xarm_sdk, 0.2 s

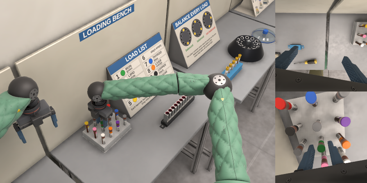R 801 -184 103, 0 0 -100, -96 -28 0, 33. L 733 100 328, 0 0 -100, 0 -100 0, 110. Camera 20 192 1142, 57 -43 -70, -60 -80 0
right.set_servo_cartesian([800.5, -183.7, 102.9, 180.0, 0.1, -73.6])
right.set_gripper_position(259)
left.set_servo_cartesian([733.0, 100.5, 328.0, -179.9, 0.1, 0.0])
left.set_gripper_position(850)

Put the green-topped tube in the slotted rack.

right.set_servo_cartesian([800.4, -184.3, 97.5, 180.0, 0.2, -73.2])
right.set_gripper_position(58)
left.set_servo_cartesian([733.0, 100.7, 328.0, -179.9, 0.0, 0.0])
